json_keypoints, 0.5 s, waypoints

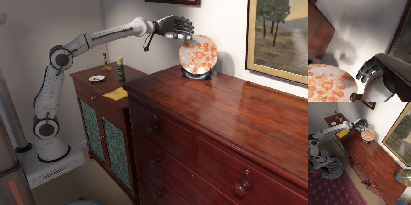R 856 -223 1438, 63 -73 -26, 77 64 5, 45, tips 21 33 176, 30 99 178, 6 100 178, -18 101 172, -39 103 155. Camera -141 -1214 1753, 53 72 -46, 79 -61 -6
{"arm": {"points": [781.0, -135.1, 1468.8, 831.3, -244.0, 1436.3, 881.3, -202.4, 1439.5], "thumb": [21.4, 33.1, 176.1], "index": [30.1, 99.5, 177.7], "middle": [5.6, 99.6, 177.6], "ring": [-18.0, 101.0, 172.3], "little": [-39.0, 103.1, 155.4]}}

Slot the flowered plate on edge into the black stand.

{"arm": {"points": [742.0, -91.6, 1506.2, 792.1, -200.7, 1473.4, 842.5, -158.8, 1476.7], "thumb": [21.5, 32.6, 176.1], "index": [30.1, 100.2, 177.7], "middle": [5.6, 99.8, 177.6], "ring": [-17.9, 101.2, 172.3], "little": [-39.1, 103.4, 155.4]}}
